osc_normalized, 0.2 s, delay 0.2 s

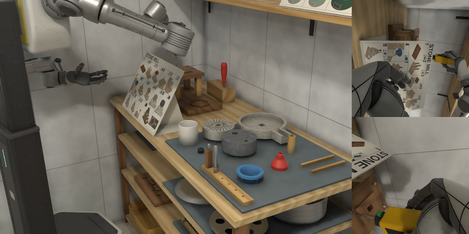R 661 -81 1131, 70 -19 -68, 24 97 -2, 36, tips 14 23 134, 25 74 135, 6 75 135, -11 75 131. L 295 62 1035, 20 -85 49, -84 11 53, 104, tips 9 10 133, 25 -112 135, 6 -113 135, -11 -113 131. Base. Camera -583 -1577 1520, 59 72 -37, 76 -65 -3

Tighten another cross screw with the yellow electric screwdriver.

[0.003, 0.003, -0.005, 0.001, 0.021, 0.000, 0.59, 0.000, 0.000, 0.000, 0.000, 0.000, 0.000, 0.000, 0.000, 0.000, 0.000, 0.000, 0.000, 0.000, 0.000, 0.000, 0.000, 0.000, 0.000, -1.00, 0.000, 0.000, 0.000, 0.000, 0.000, 0.000, 0.000, 0.000, 0.000, 0.000, 0.000, 0.000, 0.000, 0.000, 0.000]
